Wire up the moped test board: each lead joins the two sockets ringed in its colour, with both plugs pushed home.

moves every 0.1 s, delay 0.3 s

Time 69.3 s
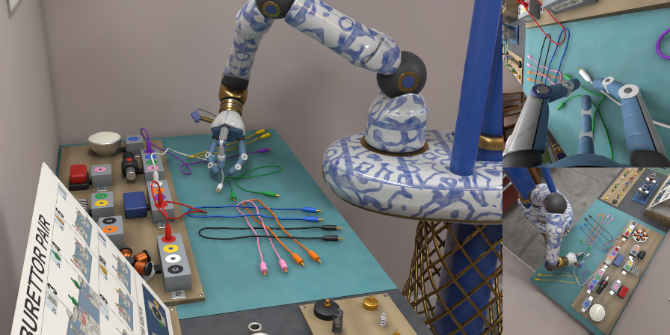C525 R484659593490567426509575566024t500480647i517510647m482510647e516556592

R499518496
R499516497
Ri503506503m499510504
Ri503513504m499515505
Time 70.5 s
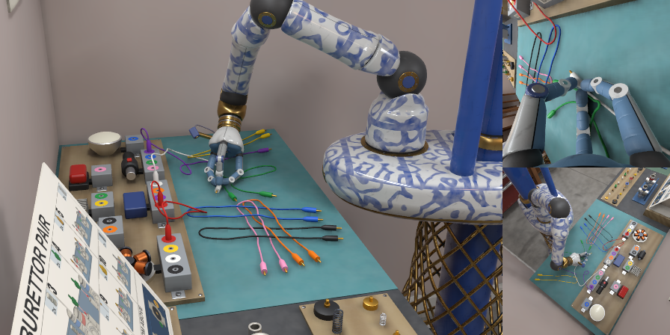C525 R483667589489567426509575566012t500475647i508494641m496494636e513561592

hold
Rt500502498
Rt500503498
hold
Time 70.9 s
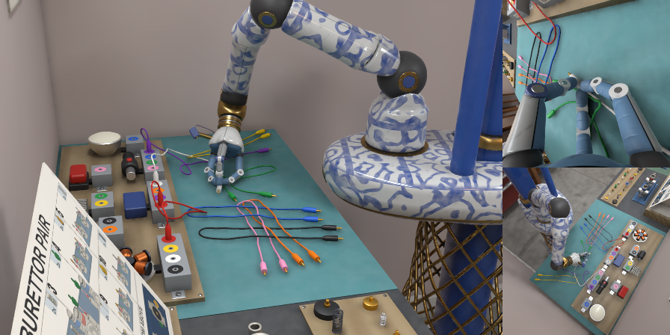C525 R483667589489567426509574566012t500476646i508494641m496494636e513561591

hold
Rt500497503i481501488m519499485
Rt500497504i480501488
Rt500497504
Ri480501488
Rt500501499
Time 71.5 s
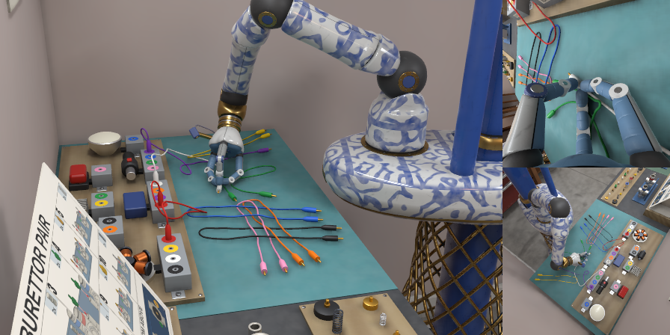C525 R483667589489567426509574566012t500476646i508494640m496494636e513561592

Rt500503496i481501488
Rt500505494
R500503498t500501499
Rt500501501
Rt500501502
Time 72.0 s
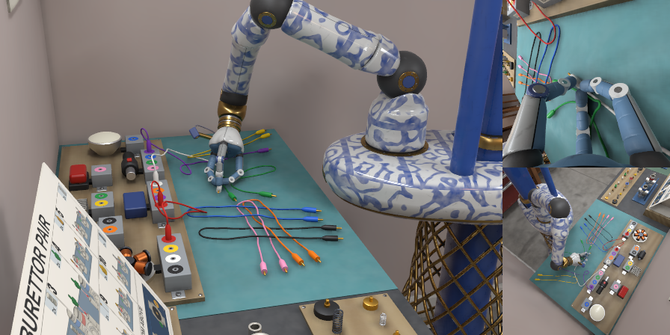C525 R483667589489567426509574566013t500475647i508493640m496494635e513561592

Rt500502502
Rt500502501
R500501498t500503499
R499492495t500503498
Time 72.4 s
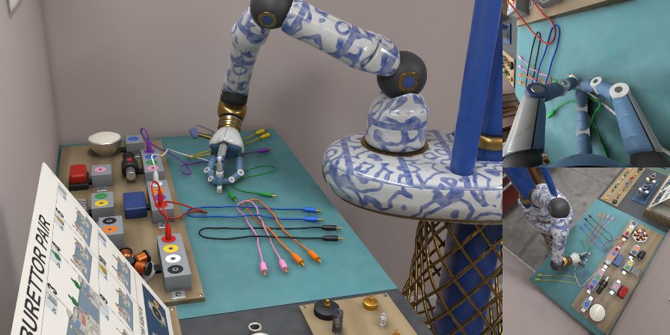C525 R483667589489567426509574566012t500476647i508493640m497494635e513561592

R498481490501499501500e509484488
R497468479503494509500t500497500e518471480
R496461468506488518500t500494500e528461475
R495462457508484525500i481500488e536458472
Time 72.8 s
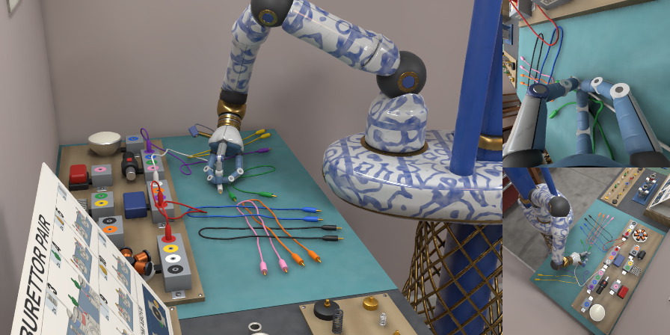C525 R483663587489567427508574566009t500478646i509495640m497495635e515557589

R494466451510481528500t500499500e539461472
R493470448512478530500e540466474
R493473447514476531500t500502500
R493477448515476531500
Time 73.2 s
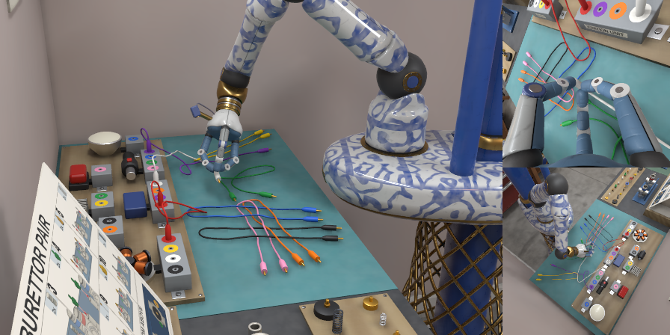C525 R481648570482570431470563572013t500473646i509495640m497495635e529541578

R493480449516476530500
R493483449517475530500
R493485449518475529500
R492487448519475528500e523495481
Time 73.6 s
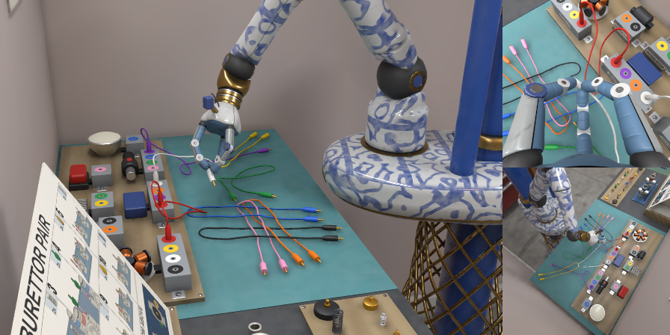C525 R477638548472574439425523562011t500475646i509495640m497495635e546530570

R491489446520475527500e519499478
R491492444521475526500e515503476
R490494442521475525500e511508473
R488499441521476523500
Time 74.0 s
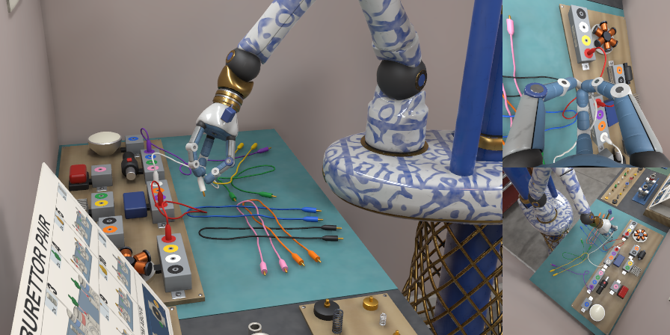C525 R474632526462576447408474529011t500475646i509495640m497495635e556527562

R487506442520478520500
R487515448516483515500
R488523457512488511500
R490524474506494506500
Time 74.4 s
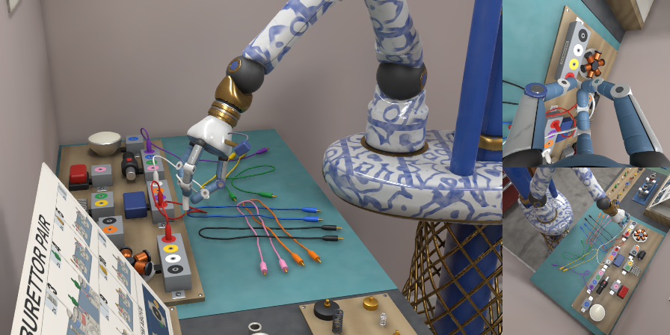C525 R469632501453576456420442484011t500475646i509495640m497495635e559533550

R494521488
R497512498
hold
hold
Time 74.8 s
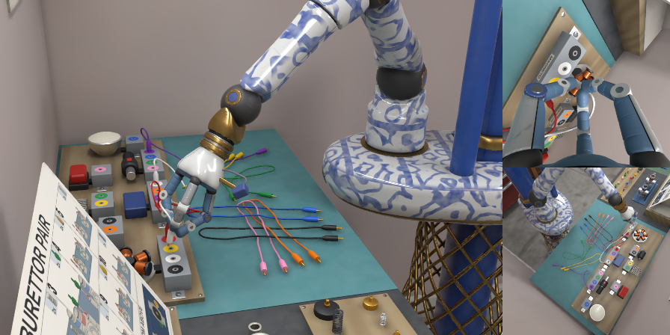C525 R466641488450576459429437469011t500475646i509495640m497495635e555542540

hold
hold
hold
Rt500484501
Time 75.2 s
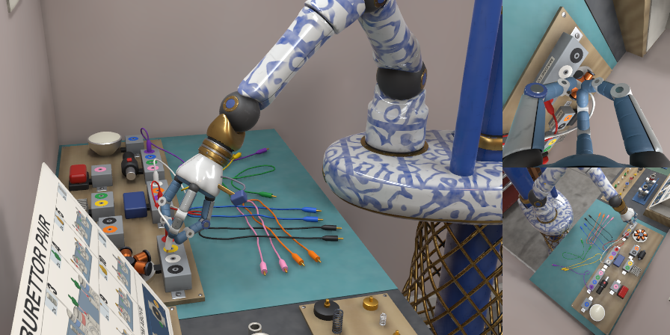C525 R466642488450576459429437470011t500475646i509495640m497495635e554543540

Ri481500488
Rt500487500
hold
Rm518499485
R500500500501500500500
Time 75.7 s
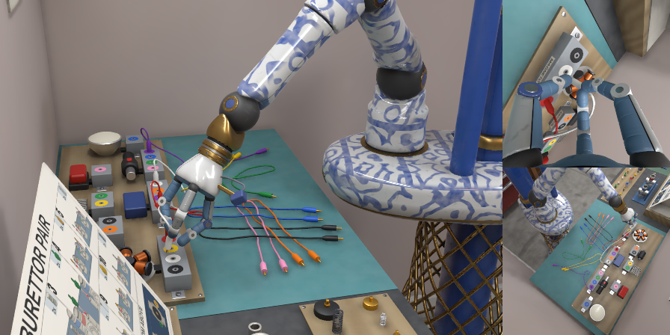C525 R465642488450576459429437470020t500461647i509495640m497495635e554543540

hold
hold
hold
R510493504e509492503
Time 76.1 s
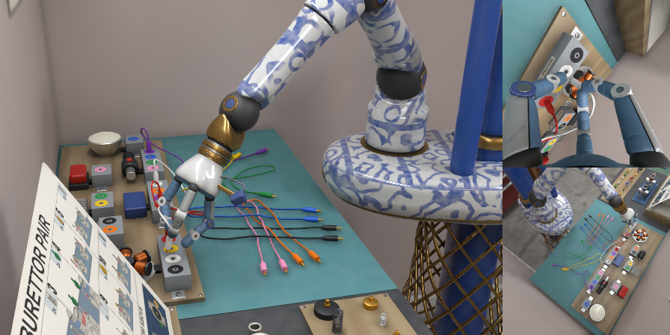C525 R465642488450576459429437469022t500459647i509495640m497495635e555543540

R521488508499501499500e515483509
R531490513495505494500e515479516
R534497517489510487500
R529504517484516479500
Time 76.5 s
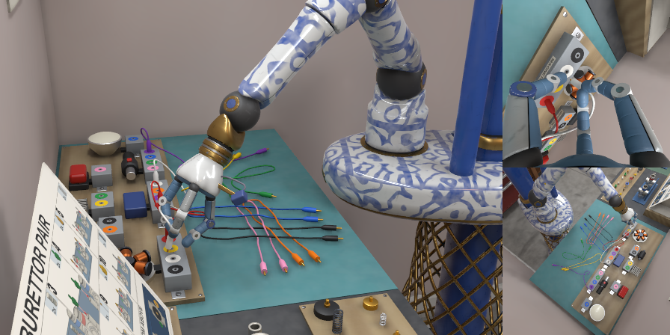C525 R468640489450576459429437469022t500459646i509495640m497495635e558539541

R521508514481522472500
R515511511481524468500
R512512510482525466500
R511513510484525465500e482508501
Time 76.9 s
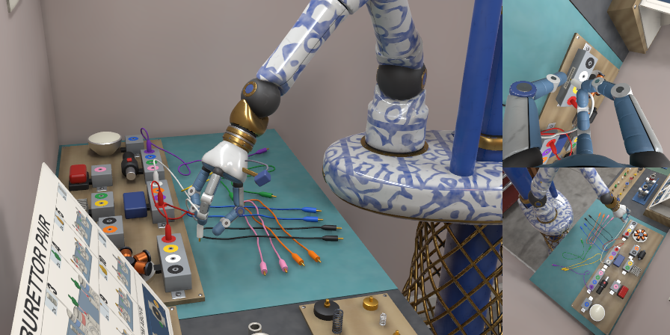C525 R481639495459579453413451494022t500459646i509495640m497495635e558533549

R509514509486525465500e481511498
R508515507489525464500e479514498
R507516507492525463500e477517498
R506517507494524463500e476520497
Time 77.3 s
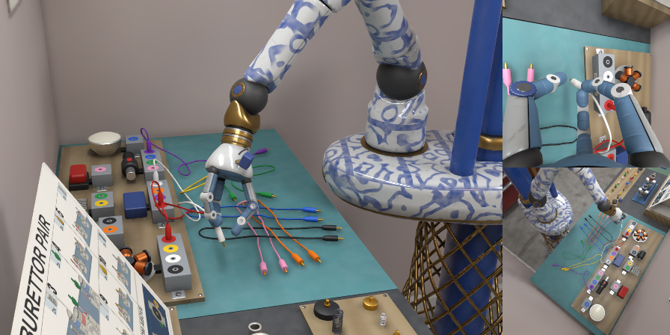C525 R487645499481581444406502535022t500459646i509495640m498495635e551536551

R505519507496524463500e474524497
R505523506498523463500e473528496
R504525504500521466500
R503525503500513478500
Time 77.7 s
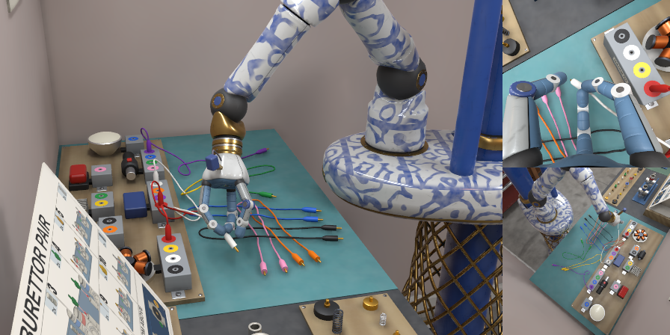C525 R490652502503579438439550561022t500459646i509495640m498495635e541544550

R502521502500505492500
R501512501
hold
hold
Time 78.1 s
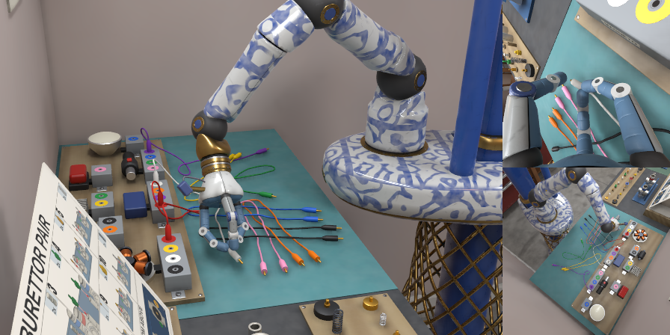C525 R492662504519574436479567571022t500459646i509495640m498495635e532554548

hold
R500500500t500517500i510506501m485508507
Ri509505499m485508508
Ri509505499m482508509
